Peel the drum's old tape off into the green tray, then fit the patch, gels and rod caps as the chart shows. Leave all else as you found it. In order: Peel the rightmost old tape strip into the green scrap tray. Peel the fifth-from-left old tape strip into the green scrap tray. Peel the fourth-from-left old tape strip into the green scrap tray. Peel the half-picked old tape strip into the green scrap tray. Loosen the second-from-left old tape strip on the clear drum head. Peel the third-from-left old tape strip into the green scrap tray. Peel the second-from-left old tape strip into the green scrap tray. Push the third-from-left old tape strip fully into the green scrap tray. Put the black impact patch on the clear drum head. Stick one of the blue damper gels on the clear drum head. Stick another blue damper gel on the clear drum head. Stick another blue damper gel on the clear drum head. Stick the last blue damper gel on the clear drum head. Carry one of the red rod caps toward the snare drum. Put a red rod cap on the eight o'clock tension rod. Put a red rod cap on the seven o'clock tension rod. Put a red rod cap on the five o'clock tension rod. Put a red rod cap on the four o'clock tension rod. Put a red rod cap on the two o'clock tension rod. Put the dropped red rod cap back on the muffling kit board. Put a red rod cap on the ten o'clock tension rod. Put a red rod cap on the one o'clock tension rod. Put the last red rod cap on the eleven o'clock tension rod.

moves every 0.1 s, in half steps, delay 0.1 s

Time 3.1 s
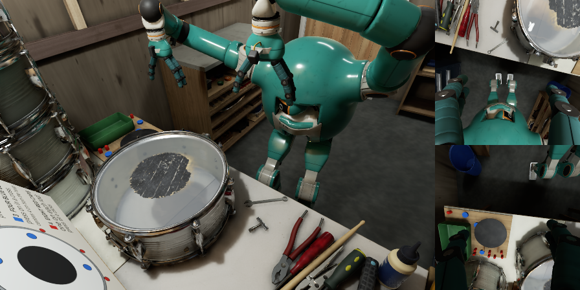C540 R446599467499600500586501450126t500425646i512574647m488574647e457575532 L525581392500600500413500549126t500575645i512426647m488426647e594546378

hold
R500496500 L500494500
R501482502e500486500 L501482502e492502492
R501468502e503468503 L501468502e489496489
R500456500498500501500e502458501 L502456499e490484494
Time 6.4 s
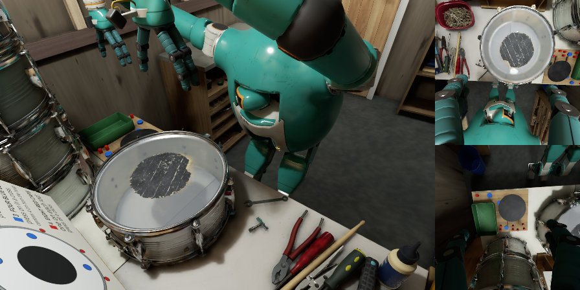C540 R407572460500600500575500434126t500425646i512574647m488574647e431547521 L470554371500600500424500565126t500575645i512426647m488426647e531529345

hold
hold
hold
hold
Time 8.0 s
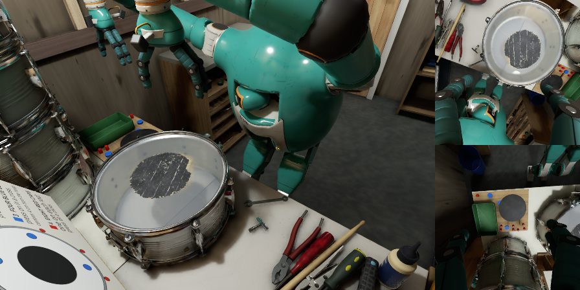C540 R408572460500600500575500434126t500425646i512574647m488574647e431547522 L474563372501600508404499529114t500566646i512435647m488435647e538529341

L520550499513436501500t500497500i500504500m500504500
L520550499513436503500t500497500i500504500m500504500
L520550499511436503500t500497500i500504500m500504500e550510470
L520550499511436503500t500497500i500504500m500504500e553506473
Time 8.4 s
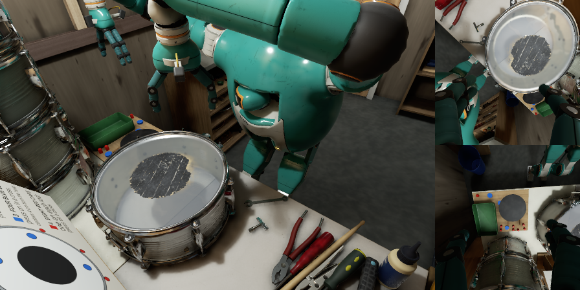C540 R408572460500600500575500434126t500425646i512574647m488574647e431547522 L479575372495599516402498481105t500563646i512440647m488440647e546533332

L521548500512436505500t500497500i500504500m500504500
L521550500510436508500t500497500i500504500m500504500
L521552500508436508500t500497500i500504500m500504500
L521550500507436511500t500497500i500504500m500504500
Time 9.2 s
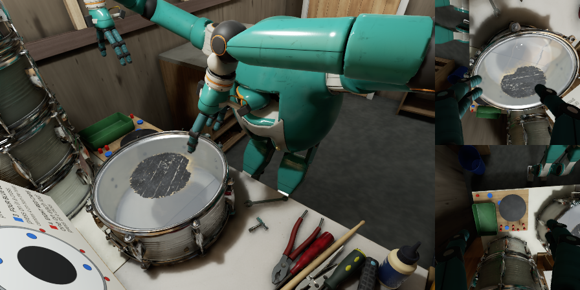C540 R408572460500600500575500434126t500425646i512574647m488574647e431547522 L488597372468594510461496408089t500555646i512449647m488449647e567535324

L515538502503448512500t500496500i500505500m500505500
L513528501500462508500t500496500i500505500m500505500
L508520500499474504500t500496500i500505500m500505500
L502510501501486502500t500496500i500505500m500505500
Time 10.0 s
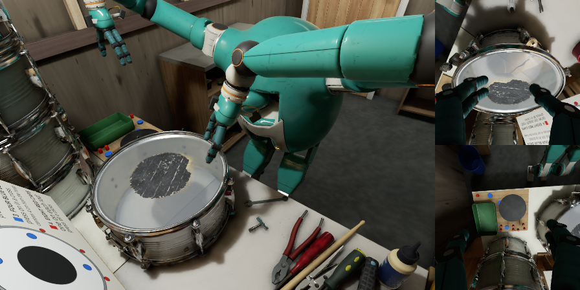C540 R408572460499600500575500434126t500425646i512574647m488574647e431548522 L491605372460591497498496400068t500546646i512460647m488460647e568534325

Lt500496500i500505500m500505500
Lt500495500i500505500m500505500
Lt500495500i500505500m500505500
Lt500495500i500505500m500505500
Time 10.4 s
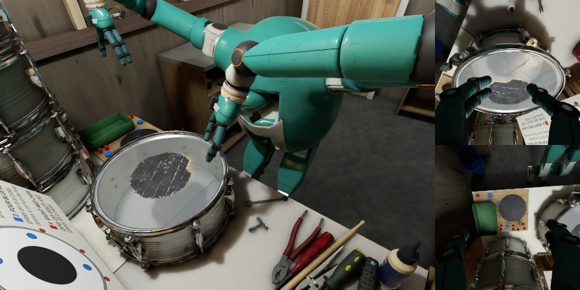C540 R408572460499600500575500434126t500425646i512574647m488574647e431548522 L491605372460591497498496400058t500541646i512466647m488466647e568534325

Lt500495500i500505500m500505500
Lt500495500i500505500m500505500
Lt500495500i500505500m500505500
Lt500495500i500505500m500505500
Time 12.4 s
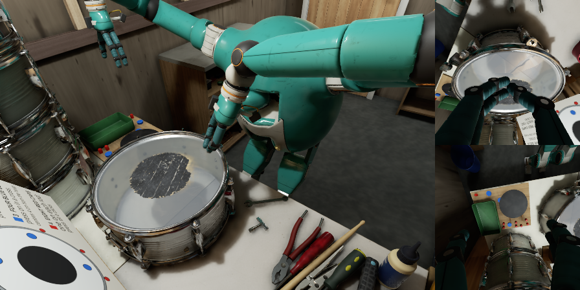C540 R405574462497600495567498426126t500425646i512574647m488574647e433550525 L491605372460591497498496400000t500507646i512496647m488496647e568533325

R488514503492512502500e504518513 Lt500483491i500514493m500514493
R488516501490514501500e504518513 Lt500486493i500511495m500511495
R488518501490514501500e501522512 Lt500494497i500505498m500505498
R487522499489514499500e501524512 Lt500501500i500500501m500500501
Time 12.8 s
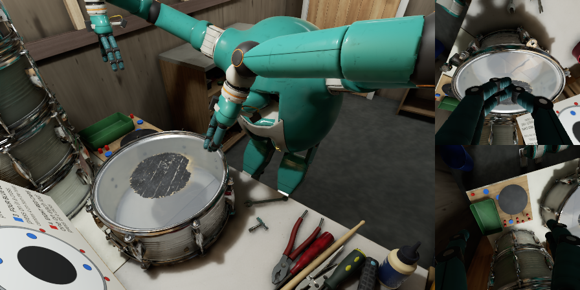C540 R402578462495599488560493420126t500425646i512574647m488574647e434553528 L492605372460591497498496400000t500504644i512498646m488498646e568534325

R487526497489514499500e501528512 Lt500501500i500499500m500499500
R486528495487514497500e498532509
R487528489487514497500e495536505
R488532485486514495500e495536504
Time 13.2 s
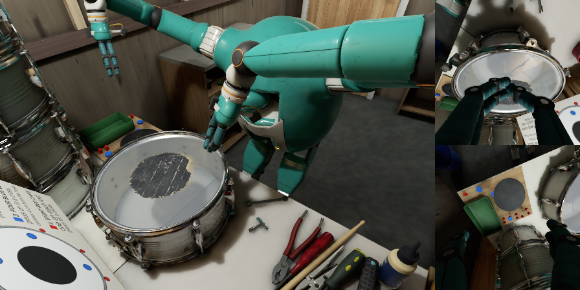C540 R399584461495598480551485415126t500425646i512574647m488574647e434559530 L492605372460591497498496400000t500506645i512497646m488497646e568534325

R490534480486514494500e495540504 Li500501500m500501500
R491536474484512494500e491546498 Lt500498500i500502500m500502500
R493538467484510494500e491548496
R496538462485510492500e487546489 Li500502499m500502499
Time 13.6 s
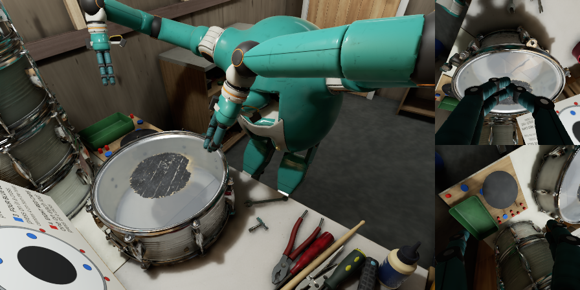C540 R397591455497595469542473413126t500425646i512574647m488574647e432568530 L492606372460591497498496400000t500506645i512497646m488497646e568533325

R499536452485508492500e486546485 Lt500500499i500501499m500501499e500500500
R504536445485506490500e483546478
R506536440485504490500e483546476 Lt500499499
R512534439487502489500e481544470
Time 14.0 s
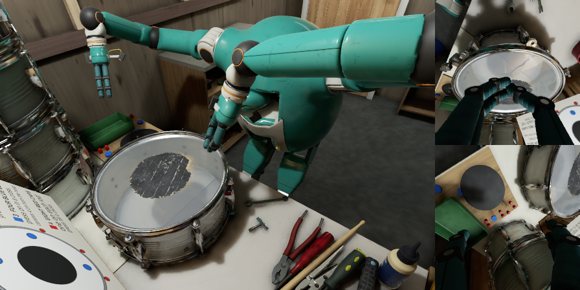C540 R398599443502591459535461415126t500425646i512574647m488574647e429578527 L492605372460591497498496400000t500506645i512497646m488497646e568533325

R520528436490498486500e480544464 Lt500498500i500501500m500501500
R524524435494496485500e475534453
R528524436496494487500e477530453
R532520435496492487500e475526447
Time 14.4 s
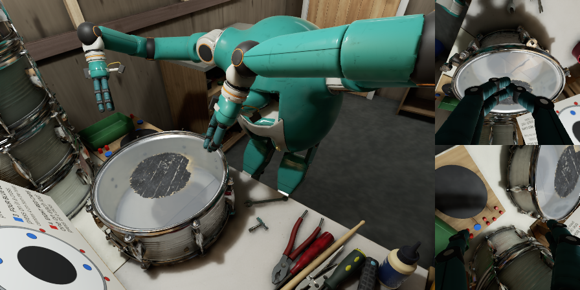C540 R402606429512588454532453418126t500425646i512574647m488574647e424586518 L492606372460592497498496400000t500506645i512497646m488497646e568533325

R536512434499490488500e476520444
R540512433499490490500e478518442
R542506433500490492500
R544506434502488491500 L500502500
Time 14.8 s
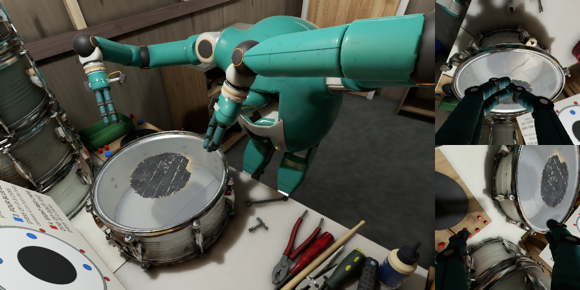C540 R411609414523586455534449421126t500425646i512574647m488574647e418591506 L492605372460591497498496400000t500506645i512497646m488497646e568533325

R545500436503488495500e480498435
R547498437505488496500e482494434
R548496441505488496500e484488436
R548494447506488498500e487482439
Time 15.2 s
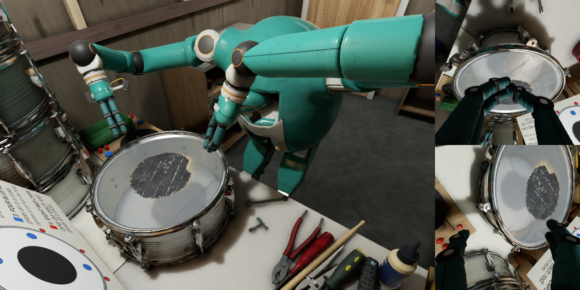C540 R422608400530587461539451422126t500425646i512574647m488574647e414591492 L492605372460592497498496400000t500506645i512497646m488497646e568533325

R547494452507488502500e488476443
R546492454505488505500e490474442
R545492459505488505500e493472446
R542490464508490506500e496470447
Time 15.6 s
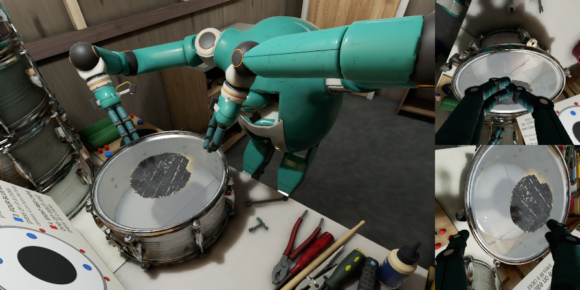C540 R432607389532589468548456424126t500425646i512574647m488574647e411586478 L492606372460592497498496400000t500506645i512497646m488497646e568534325

R539490467508492508500e498468449
R536492472507492509500e500468454
R532492474507492509500e501466460
R530492479507494509500e504466462
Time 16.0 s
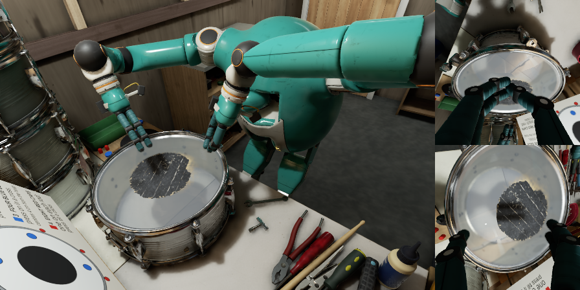C540 R440605383528593476555464425126t500425646i512574647m488574647e410579467 L492606372460592497498496400000t500506645i512497646m488497646e568534325

R526490482507494509500e505466465
R522492483507494509500e506464467
R519494486505496509500e505468474
R516492489505498509500e506474476
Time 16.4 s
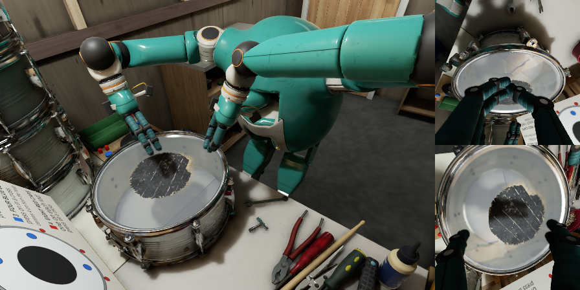C540 R445604379522596482561472426126t500425646i512574647m488574647e411571459 L492606372460592497498496400000t500506645i512497646m488497646e568534325

R512492491505498509500e506474478
R510494491503498510500e506472484
R509496493502498508500e505478488
R507496496504498505500e505484488
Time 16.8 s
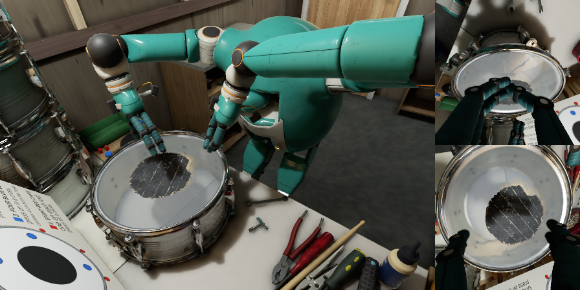C540 R448602377515598485564479426126t500425646i512574647m488574647e413565454 L492605372460591497498496400000t500506645i512497646m488497646e568534325

R505498496504500505500e505484488
R503498497
R504498499501500502500
hold
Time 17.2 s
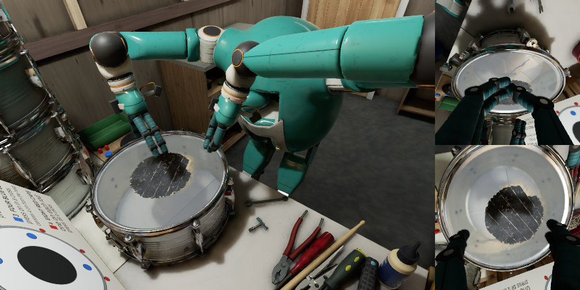C540 R449602376512598487565482426126t500425646i512574647m488574647e414562452 L492606372460591497498496400000t500506645i512497646m488497646e568534325

hold
hold
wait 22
L500514500500498500500
L499528498
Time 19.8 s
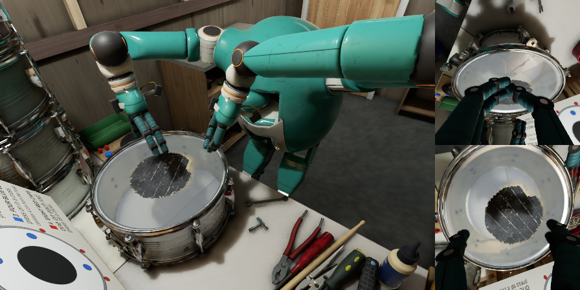C540 R449602376512598487565482426126t500425646i512574647m488574647e414562452 L492607372460591497498496400000t500506645i512497646m488497646e567534325

L499540498501496502500
L499544498501494502500e482516497
L500538500
L498526501
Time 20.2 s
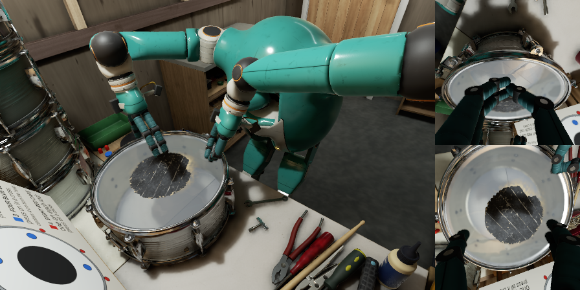C540 R449602376512598487565482426126t500425646i512574647m488574647e414562452 L492615372459591496501496400000t500506645i512497646m488497646e564538324

L500522500
L500520500
hold
L500504500
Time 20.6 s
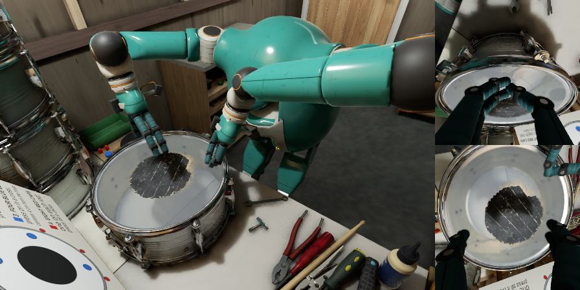C540 R449602376512598487565482426126t500425646i512574647m488574647e414562452 L492619372459591496501496400000t500506645i512497646m488497646e562540323

hold
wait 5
L499502498
L499508498
L500512500500498500500
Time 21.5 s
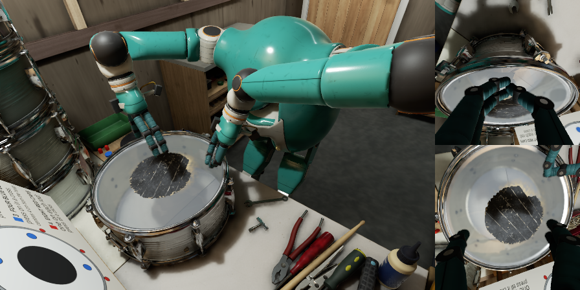C540 R449602376512598487565482426126t500425646i512574647m488574647e414562452 L491620372459591496501496400000t500506645i512497646m488497646e562541323

L500516500
L501522498
L501524496
L503526495499500498500t500498499
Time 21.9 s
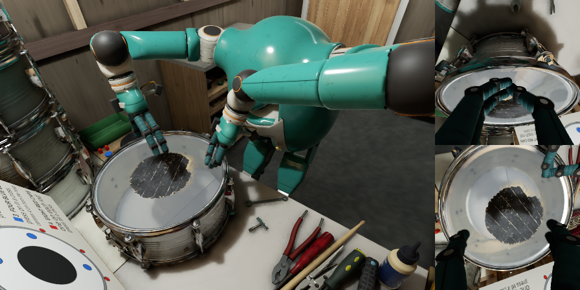C540 R449601377512598487565482426126t500425646i512574647m488574647e414562452 L491620373459591496502496400000t500506645i512500644m488497646e562541323

L502528493
L502530493t500498499
L504530491i500497503
L504530491t500498499
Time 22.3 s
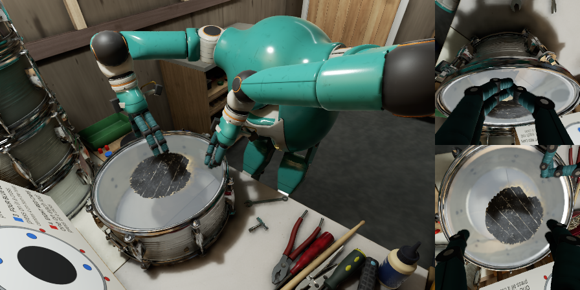C540 R449602377512598487565482426126t500425646i512574647m488574647e414562452 L491621373458591495501496400000t500506645i512501642m488497646e561542323

L504532491t500489495i500503501m500508496
Lt500479488i500511497m500516491
Lt500473482i500516493m500521487
Lt500475483i500516494m500519488
L506530490
R499500496 L506530492t500479486
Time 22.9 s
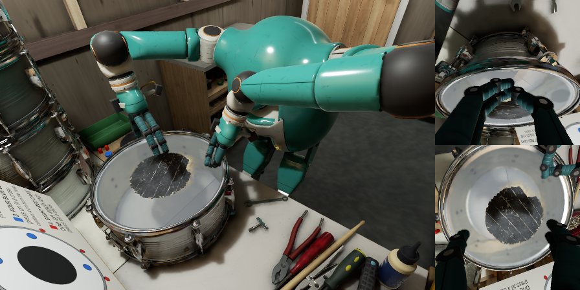C540 R449602377512598487565482426126t500425646i512574647m488574647e414562452 L491621373458591495502495400000t500501642i512504640m488501644e560542322

Li500512496m500517490
hold
hold
R502518491500498500500
R505536486501496502500 L507532494
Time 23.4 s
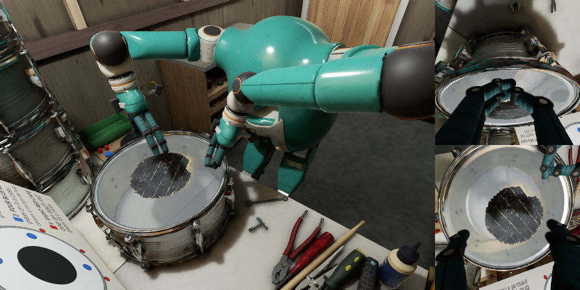C540 R449602377512598487565482426126t500425646i512574647m488574647e414562452 L491621373458591495502495400000t500501641i512505639m488501644e561543322

R505554482501496502500
R507560479500496500500
R504552484500496500500
R501536489500498500500
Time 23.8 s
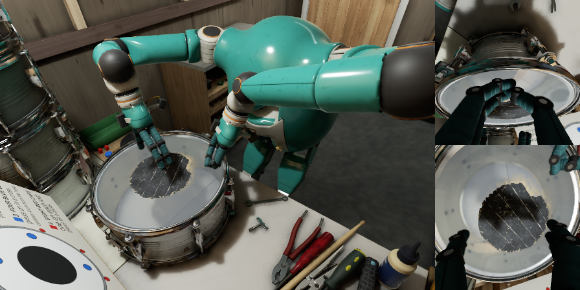C540 R451613373512599487568483428126t500425646i512574647m488574647e414568448 L491621373458591495502495400000t500501641i512505639m488501644e560543322

R498528494
R499524498
R499516498
hold
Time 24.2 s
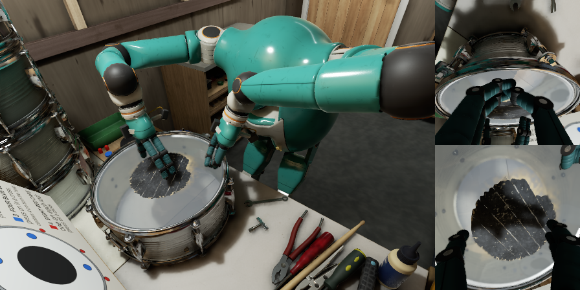C540 R451617373511599487568483429126t500424645i512574647m488574647e414570448 L491621373458591495502495400000t500501641i512505639m488501644e560543322

L506534492
hold
Rt500501501
R498518499
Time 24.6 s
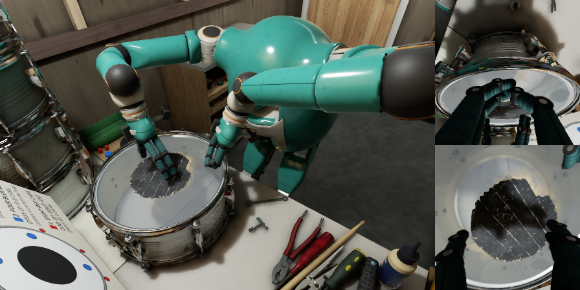C540 R451618372510599488568485429126t500424645i512574647m488574647e414570447 L491621373458590495502495400000t500500641i512505639m488501644e560543322

R496522499t500502501
R496524501
R496526501
R496526501
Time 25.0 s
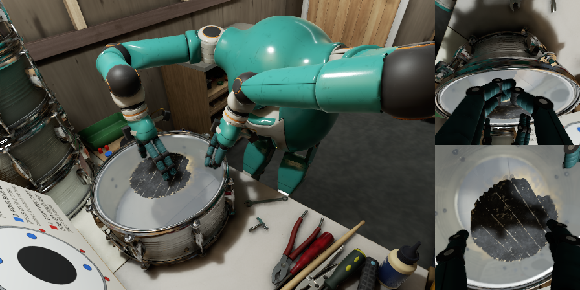C540 R451618372509599489569486429126t500424645i512574647m488574647e415570446 L491621373458590495502495400000t500500641i512505639m488501644e560543322

R494526502t500503501
R494526502
R496528501t500504501
R501528496
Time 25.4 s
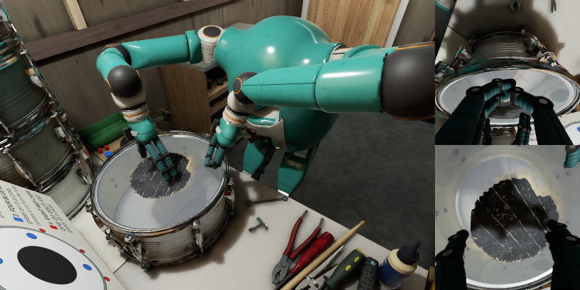C540 R451618372508599490569487428126t500424645i512574647m488574647e415570446 L491621373458590495502495400000t500500641i512505639m488501644e560543322

R506526490
R509526487
R512524484t500509504
R514524482t500512506
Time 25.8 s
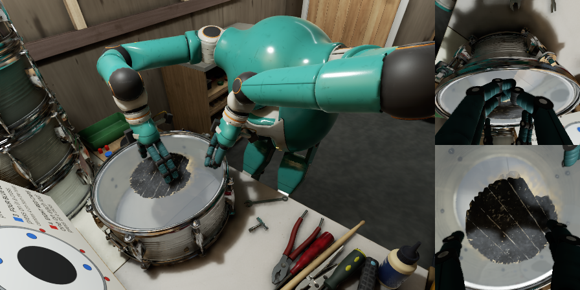C540 R453619371507599491569488428126t500417641i512574647m488574647e415570444 L491621373458591495502495400000t500500641i512505639m488501644e560543322

R516522481t500516508
R516522481t500521510
R517522479t500526512
R521522478t500531513
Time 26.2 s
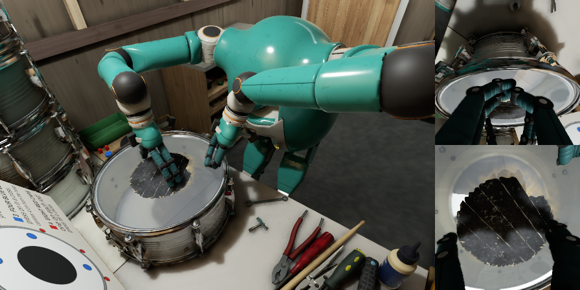C540 R455620368507599491568489428126t500408637i512574647m488574647e417571441 L491621373458591494502495400000t500501641i512505639m488501644e561543322

R522522475t500536515
R524522473t500541516
R527522470t500546517
R530522467t500551518
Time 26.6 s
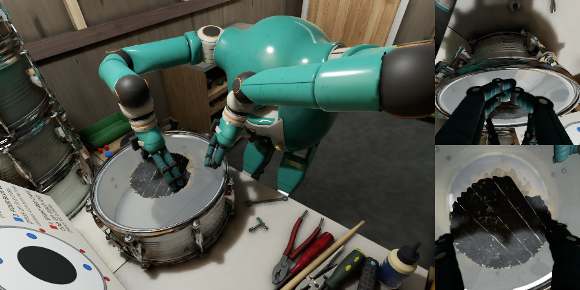C540 R456621367506600492568490427126t500405634i512574647m488574647e418572438 L491621373458591494502494400000t500501641i512505639m488501644e561543322

R532520466t500556519
R531520469t500558519
R526520474
hold
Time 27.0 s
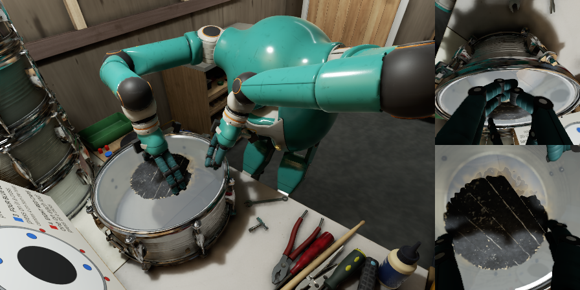C540 R458622365505600493568491427126t500404633i512574647m488574647e420572435 L491622372458591494502494400000t500499640i512508638m488501644e561543322

L503532497
Rt500558518 L503534495
hold
R527522476
R529524471
R533524468
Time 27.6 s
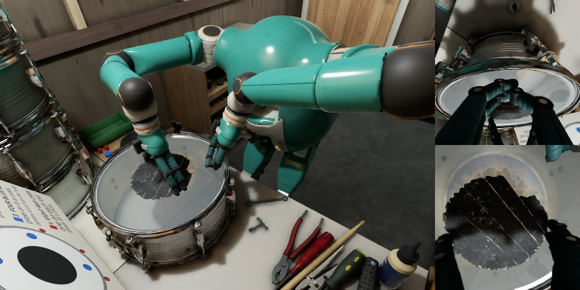C540 R458622364505600493568492427126t500404633i512574647m488574647e420572434 L491622372458591494502494400000t500499640i512509638m488501644e561543322

R535522468
hold
R528522474
Lt500482489
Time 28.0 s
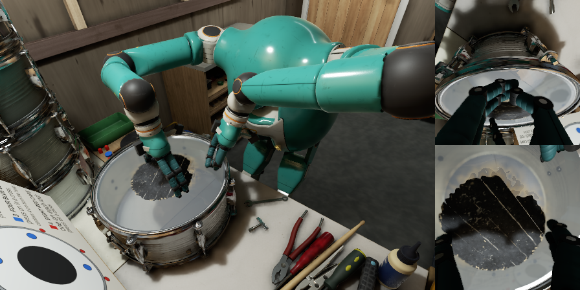C540 R459622363505600493568492427126t500403632i512574647m488574647e421572432 L491622372458591494502494400000t500499640i512509638m488502644e561543322

Rt500560519
hold
R528524474
R530524473i500501500
R530524473m500501500
hold
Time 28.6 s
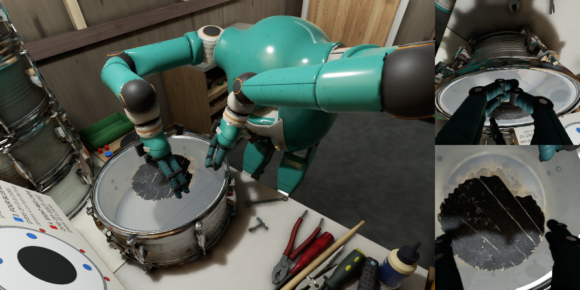C540 R460622362504600493568492427126t500403632i512574647m488574647e421572432 L491622372458591494502494400000t500499640i512509638m488502644e561543322

hold
hold
R523516479
R520510482i500500499
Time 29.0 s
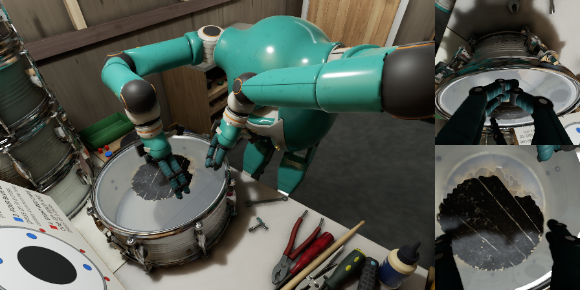C540 R460622362505600493568492427126t500403632i512574647m488575647e421572431 L491622372458591494502494400000t500498640i512510638m488502644e561543322

R520500482 Li500507498
R522490482m500499500
R523484479i500500501
R518484483i500500501
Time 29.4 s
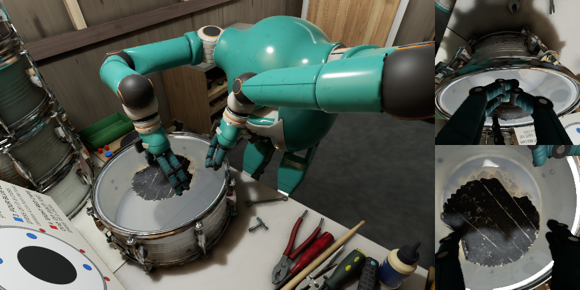C540 R461618362507599491569488428126t500424644i512574646m488574647e421571432 L491622372458591494502494400000t500498640i512510638m488502644e561543322

R504492493493502491500t500529504
R495490497496504493500t500497499i500495500m500496500
R487490497499512496500t500474496i500488500m500488500
R481494497502522499500t500471495
